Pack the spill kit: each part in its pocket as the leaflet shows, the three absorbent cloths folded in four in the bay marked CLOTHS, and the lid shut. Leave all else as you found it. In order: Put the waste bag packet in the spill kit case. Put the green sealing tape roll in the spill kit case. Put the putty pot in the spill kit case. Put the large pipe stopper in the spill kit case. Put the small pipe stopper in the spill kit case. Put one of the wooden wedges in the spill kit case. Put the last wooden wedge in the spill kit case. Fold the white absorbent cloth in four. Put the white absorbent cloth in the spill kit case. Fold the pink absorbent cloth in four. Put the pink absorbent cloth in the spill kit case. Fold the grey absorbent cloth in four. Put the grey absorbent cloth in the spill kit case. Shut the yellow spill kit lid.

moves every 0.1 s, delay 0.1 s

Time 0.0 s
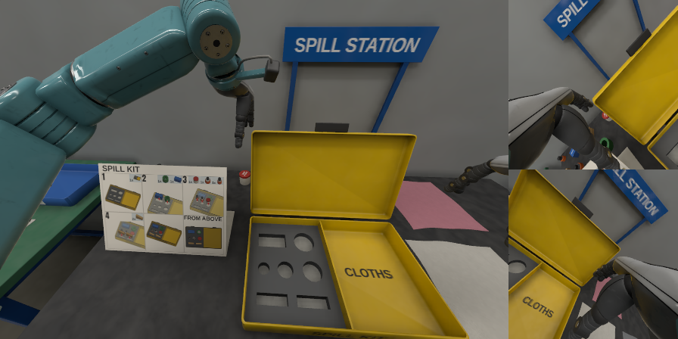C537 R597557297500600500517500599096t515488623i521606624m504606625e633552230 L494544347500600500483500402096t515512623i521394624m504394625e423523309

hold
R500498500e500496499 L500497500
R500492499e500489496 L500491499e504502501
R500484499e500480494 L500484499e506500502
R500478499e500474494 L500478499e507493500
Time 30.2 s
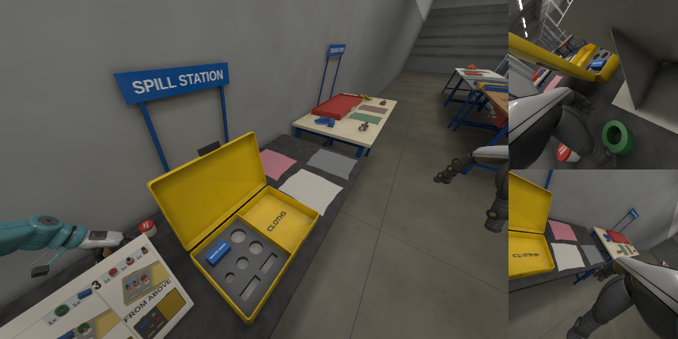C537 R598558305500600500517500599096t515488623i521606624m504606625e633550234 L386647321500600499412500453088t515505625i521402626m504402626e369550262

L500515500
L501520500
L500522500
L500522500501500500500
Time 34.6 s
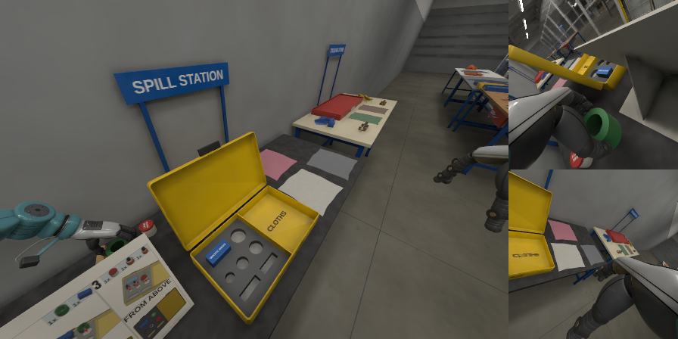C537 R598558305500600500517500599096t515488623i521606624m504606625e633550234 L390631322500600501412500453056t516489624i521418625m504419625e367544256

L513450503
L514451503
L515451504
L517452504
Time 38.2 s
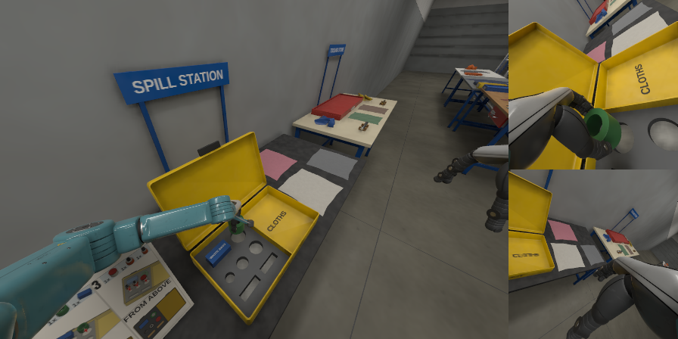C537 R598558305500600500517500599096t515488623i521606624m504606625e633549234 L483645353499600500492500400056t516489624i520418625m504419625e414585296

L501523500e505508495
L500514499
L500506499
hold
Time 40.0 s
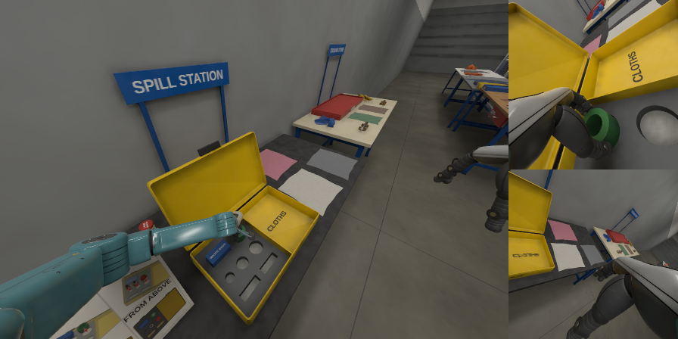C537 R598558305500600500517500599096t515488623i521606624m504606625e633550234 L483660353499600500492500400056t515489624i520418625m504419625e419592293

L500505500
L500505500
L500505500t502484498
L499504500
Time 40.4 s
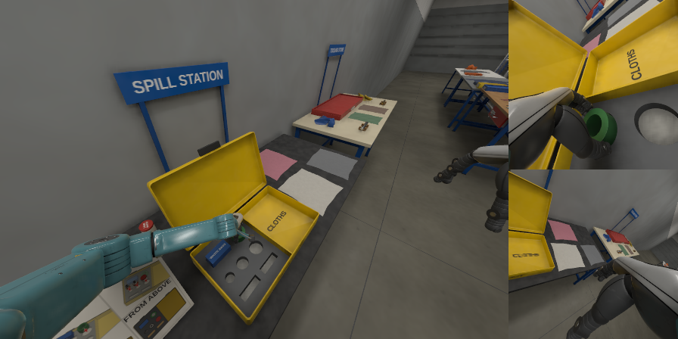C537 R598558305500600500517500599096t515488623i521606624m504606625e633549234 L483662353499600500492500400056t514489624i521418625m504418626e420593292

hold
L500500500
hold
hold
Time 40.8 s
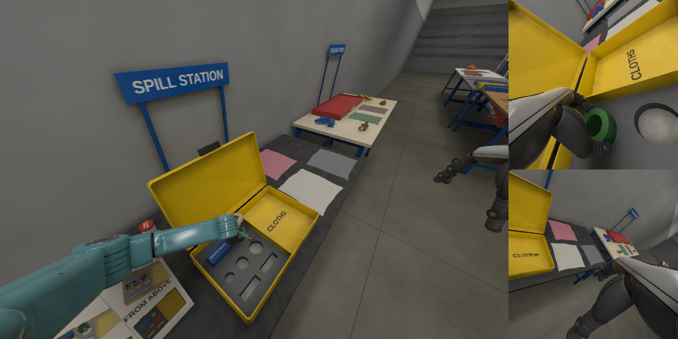C537 R598558305500600500517500599096t515488623i521606624m504606625e633550234 L483662353499600500492500400056t515490624i521418625m504419626e420593292

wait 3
Lt501490500i500505500m500503500
Lt500499500i500501500m500501500
Lt500501500i500499500m500499500
Lt500501500i500499500m500498500
Lt500502500i500498500m500498500
Lt500502500i500497500m500497500
L499500500t500507500i500492500m500492500
Lt500506500m500492500
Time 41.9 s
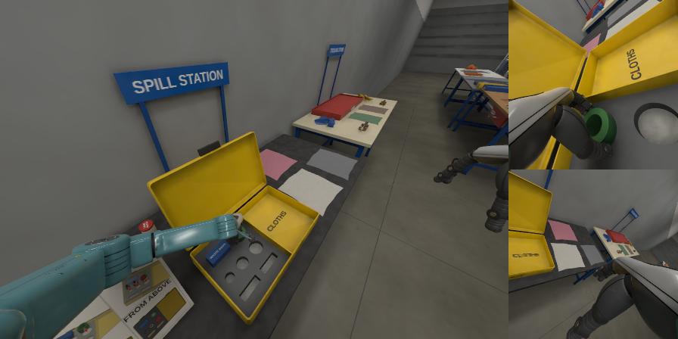C537 R598558305500600500517500599096t515488623i521606624m504606625e633550234 L483662353499600500492500400063t515493624i521414625m504415626e420593292

L500500500
Lt500501500
hold
hold
L500495500t500502500i500497500m500497499
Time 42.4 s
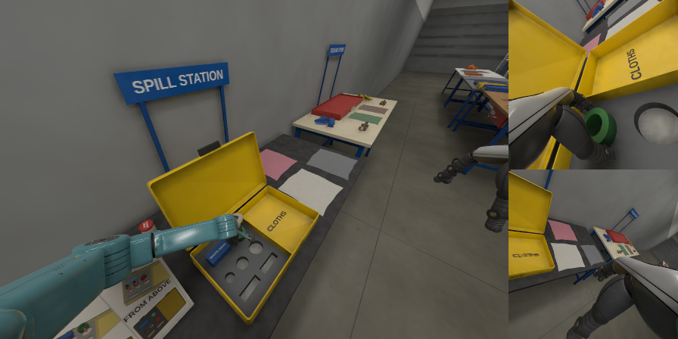C537 R598558305500600500517500599096t515488623i521606624m504606625e633550234 L483662353499600500492500400075t515498624i521408625m504408626e420593292

L499487499
L498475499t500502500i500498500m500498500
L496466499
L491458497
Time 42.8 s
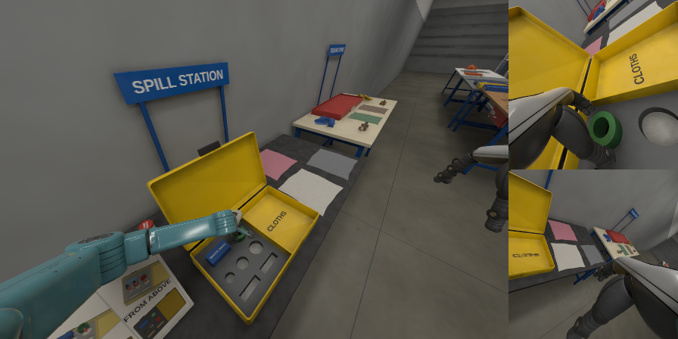C537 R598558305500600500517500599096t515488623i521606624m504606625e633550234 L482655352500600500492500400080t515500624i521406625m504405625e418591293

L487453495500501500500e476480505
L482452493e473477503
L478454491499502500500
L476454491
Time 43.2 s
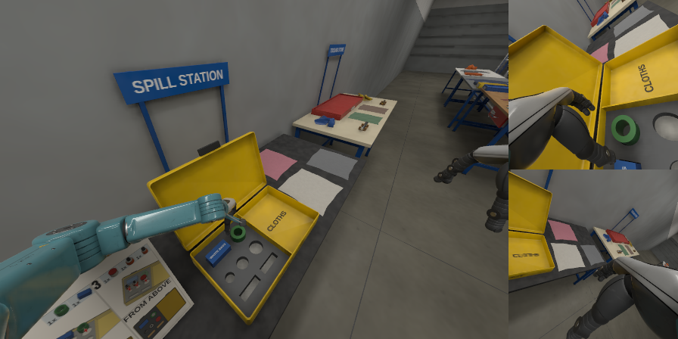C537 R598558305500600500517500599096t515488623i521606624m504606625e633550234 L476635350500600501491501400080t515501624i521406625m504405625e408584294

L474455491499501500500
L473456490500501500500
L472457490500502500500
L471458489499502500500
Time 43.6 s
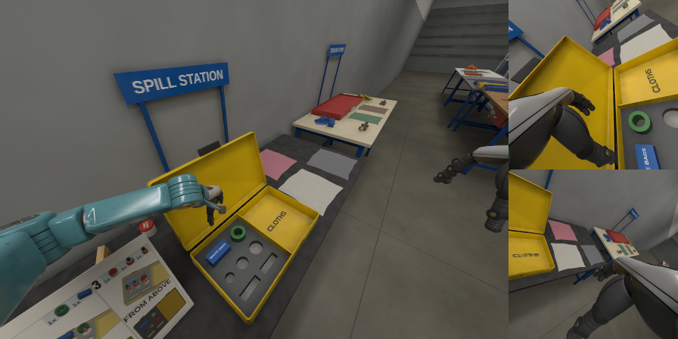C537 R598558305500600500517500599096t515488623i521606624m504606625e633550234 L465616346500600501488501401080t515501624i521406625m504405625e396574291

L469459488
L467461487499501500500e471470481
L466462487e471468477
L464464486499501500500
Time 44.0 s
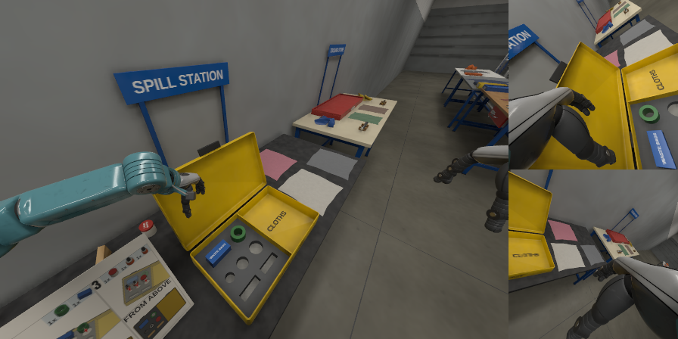C537 R598558305500600500517500599096t515488623i521606624m504606625e633550234 L451599341500600500486500401080t515501624i521406625m504405625e384562285

L463466486500501500500
L462468485500501500500
L461469485499501500500
L459470486499501500500
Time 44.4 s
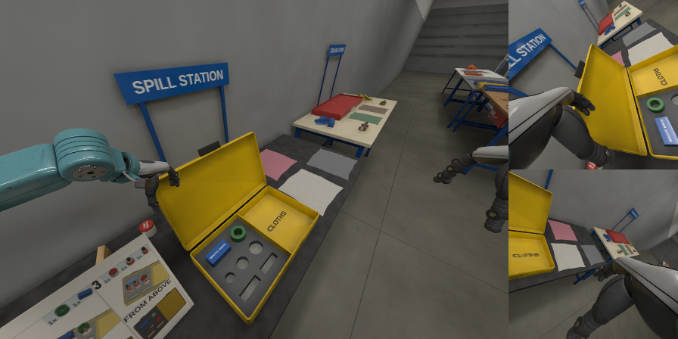C537 R598558305500600500517500599096t515488623i521606624m504606625e633550234 L435584334500600501485501401080t515501624i521406625m504405625e373549271

L458473487500501500500
L454482493500501500500
L451494500
L451507508e498489474
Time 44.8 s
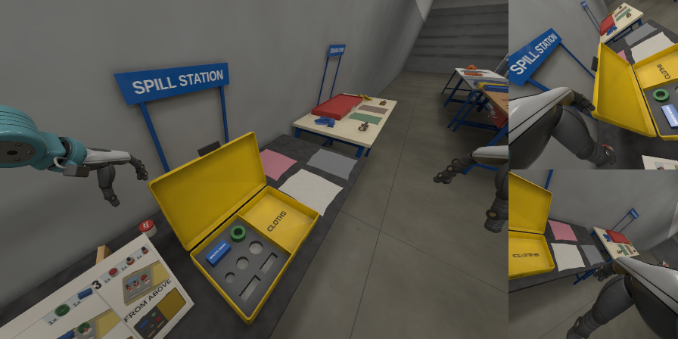C537 R598558305500600500517500599096t515488623i521606624m504606625e633550234 L417575330500600500483500401080t515501624i521406625m504405625e367536252

L454517514500501500500
L459526518
L464532520
L470536523
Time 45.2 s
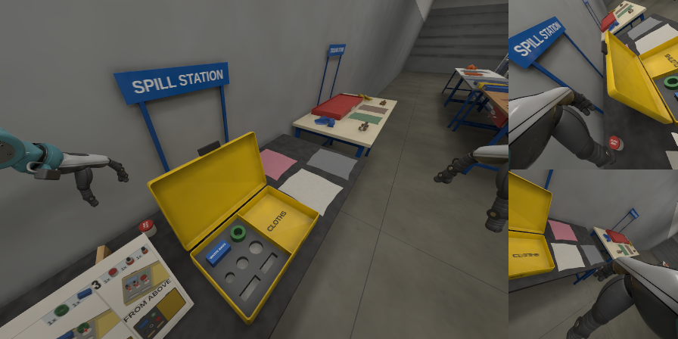C537 R598558305500600500517500599096t515488623i521606624m504606625e633549234 L398583336501600500482500402080t515501624i521406625m504405625e366533245

L476539524
L482541525
L486543526
L488544526
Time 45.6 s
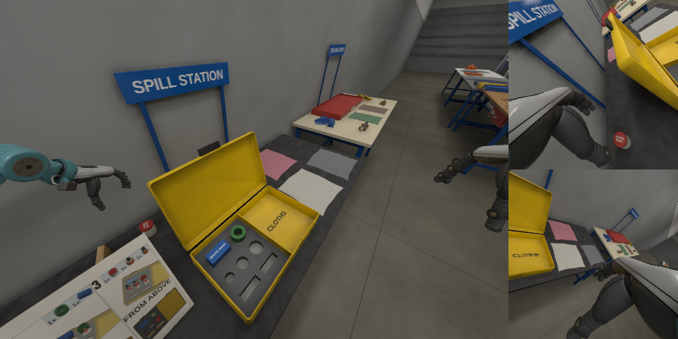C537 R598558305500600500517500599096t515488623i521606624m504606625e633549234 L388600346501600500482500402080t515501624i521406625m504405625e367538252

L488545525
L490547523
L492548520500499501500
L494550515
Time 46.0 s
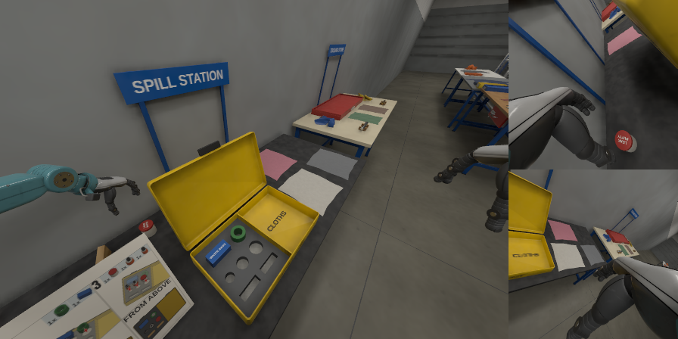C537 R598558305500600500517500599096t515488623i521606624m504606625e633549234 L383619357501600500482500402080t515501624i521406625m504405625e370548264

L496550511
L498543507
L500534504
L500523502
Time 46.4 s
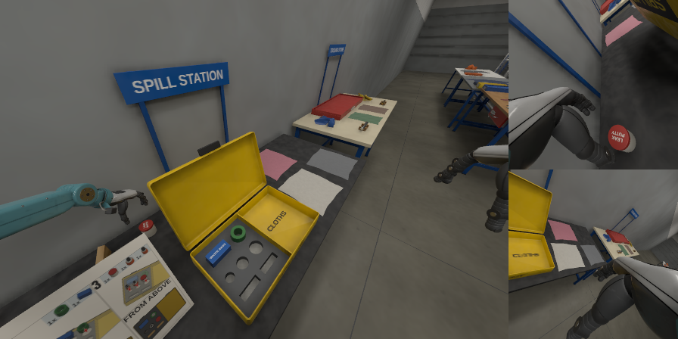C537 R598558305500600500517500599096t515488623i521606624m504606625e633549234 L381638361500600500483500401080t515501624i521406625m504405625e375559272

L500514500
L501506500
hold
L500501500
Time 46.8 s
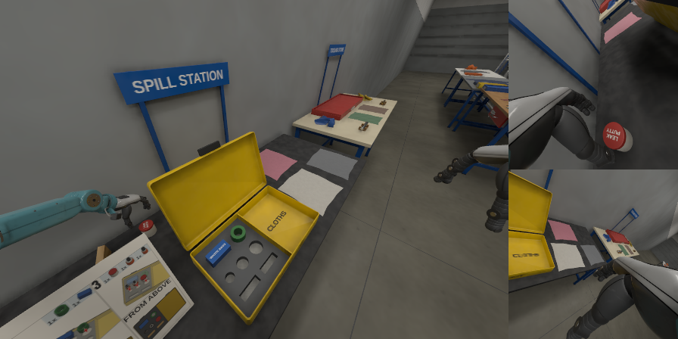C537 R598558305500600500517500599096t515488623i521606624m504606625e633549234 L381644361500600500483500401080t515501624i521406625m504405625e377563274

hold
hold
L500502500
L500506500
L500512501e504504505
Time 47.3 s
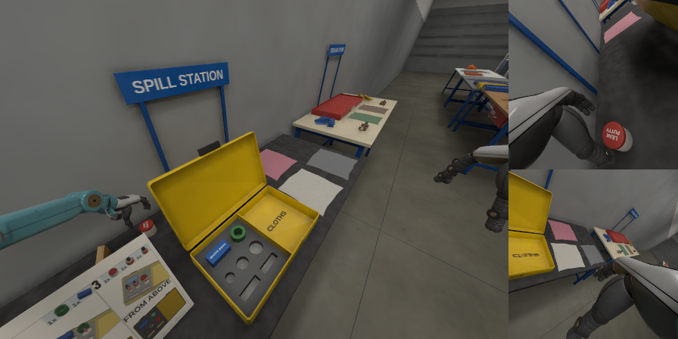C537 R598558305500600500517500599096t515488623i521606624m504606625e633549234 L381644361500600500483500401080t515501624i521406625m504405625e377564274

L500517501
L500521501
L500524500
L500525501
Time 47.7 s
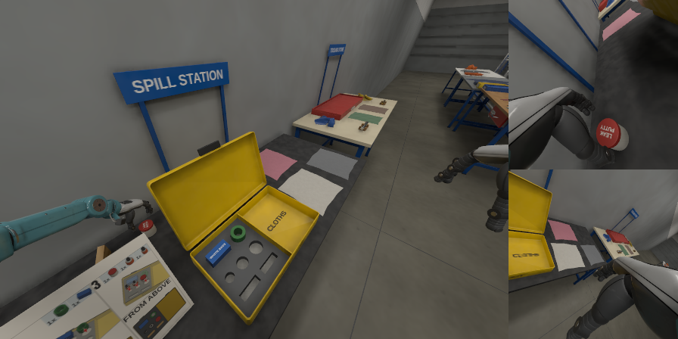C537 R598557305500600500517500599096t515488623i521606624m504606625e633549234 L381652361500600500483500401080t515501624i521406625m504405625e379567276

L500524501
L500521500
L500516500501500500500
L500511500
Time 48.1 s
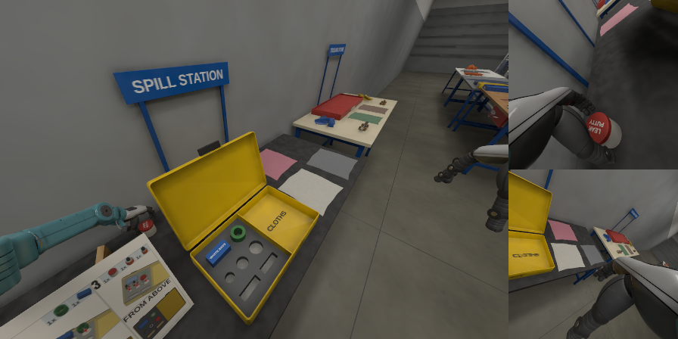C537 R598557305500600500517500599096t515488623i521606624m504606625e633549234 L381661361500600500483500401080t515501624i521406625m504405625e385575278

L500507500
hold
hold
hold
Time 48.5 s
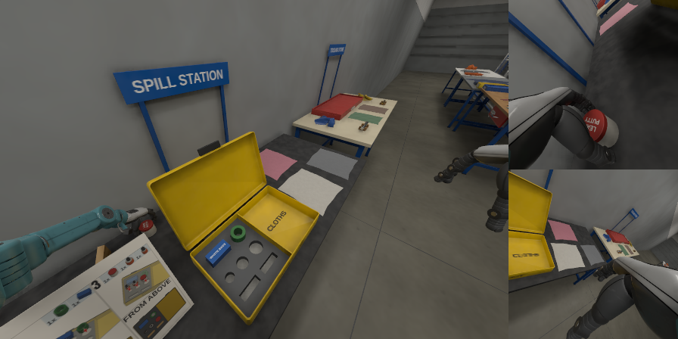C537 R598557305500600500517500599096t515488623i521606624m504606625e633549234 L381664361500600500483501401080t515501624i521406625m504405625e387578279

Lt500494500i500505500m500505500
hold
Lt500494500i500505500m500505500
Lt500495500i500505500m500505500
Lt500495500i500505500m500505500
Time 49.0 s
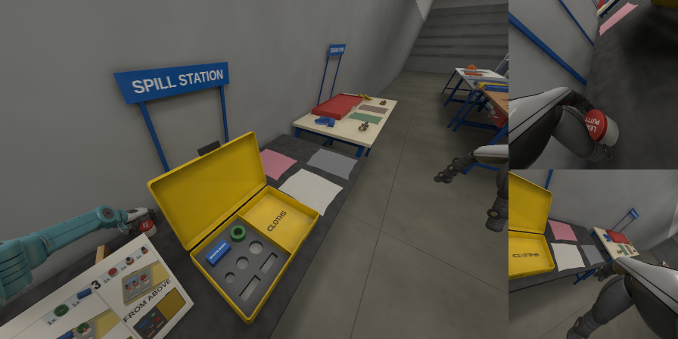C537 R598557305500600500517500599096t515488623i521606624m504606625e633549234 L381664361500600501483501401068t515495624i521411625m504411626e387578279

Lt500495500i500505500m500505500
Lt500495500i500505500m500505500
Lt500495500i500505500m500505500
Lt500496500i500505500m500505500
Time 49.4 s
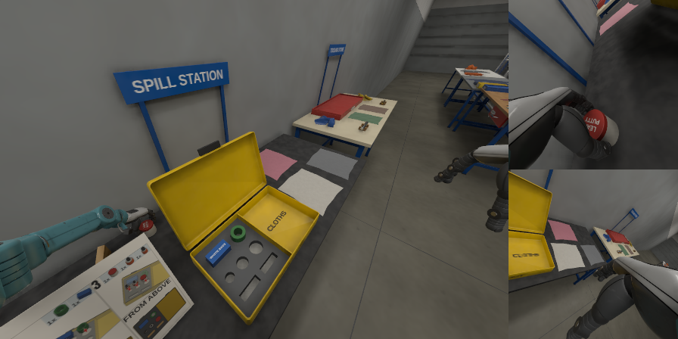C537 R598557305500600500517500599096t515488623i521606624m504606625e633549234 L381664361500600501483501401056t515489624i521418625m504417626e387578279

Lt500496500i500505500m500505500
Lt500496500i501500500m500505500
L500501500t501500500i500501500m500501500
Lt500494499i500504499m500502499
Lt501487499i499508499m500504499
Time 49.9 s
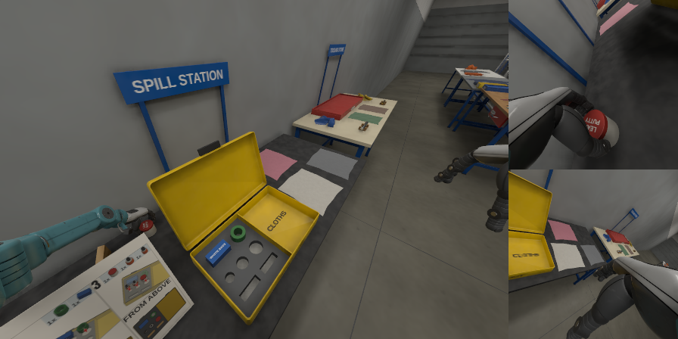C537 R598557305500600500517500599096t515488623i521606624m504606625e633549234 L381664361500600501483501401050t515486624i521420625m504422626e387578279

L500500500t501484498i500510499m500505499
Lm500505499
Lt501484498i500511499m500507499
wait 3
L500495500
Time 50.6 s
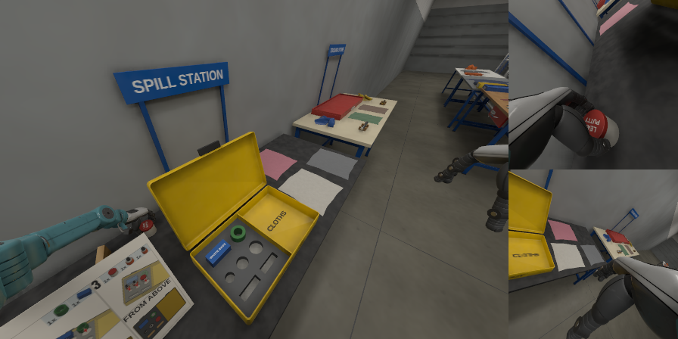C537 R598557305500600500517500599096t515488623i521606624m504606625e633549234 L381664361500600501483501401047t515485624i522422625m504423626e387578279

L500488500
L500475500
L500464499
L501455496
